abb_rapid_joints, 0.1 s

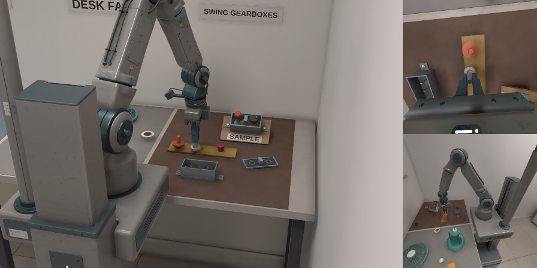R joints 13 30 -9 126 12 24 58, 440 -138 61, 2 0 -100, 100 3 2, 11. Torso joints 526. Base. Camera -950 -481 856, 85 20 -48, 23 -97 0
MoveAbsJ [12.8,30.0,-8.7,125.8,11.8,24.1,57.5], vmax, fine, tool0;
g_MoveTo 10.5;
Set_torso [525.5];
Set_base [0.0,0.0,0.0];

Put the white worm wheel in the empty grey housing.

MoveAbsJ [13.3,25.3,-9.7,129.3,10.9,25.2,56.6], vmax, fine, tool0;
g_MoveTo 0.0;
